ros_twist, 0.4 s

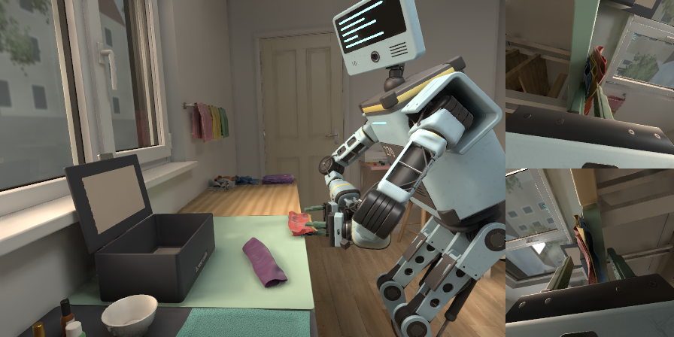R 422 -71 6, 97 24 -1, -1 0 -100, 64. L 426 71 16, 97 -24 -1, 1 0 100, 16. Base. Camera 479 1142 389, 13 -98 -14, -99 -12 -5

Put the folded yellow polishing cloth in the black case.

right_twist: {linear: {x: 0.012, y: -0.001, z: 0.018}, angular: {x: 0.01, y: 0.00, z: -0.01}}
right_gripper: {position: 0.036}
left_twist: {linear: {x: 0.000, y: 0.000, z: 0.000}, angular: {x: 0.00, y: 0.00, z: 0.00}}
left_gripper: {position: 0.014}
cmd_vel: {linear: {x: 0.000, y: 0.000}, angular: {z: 0.000}}
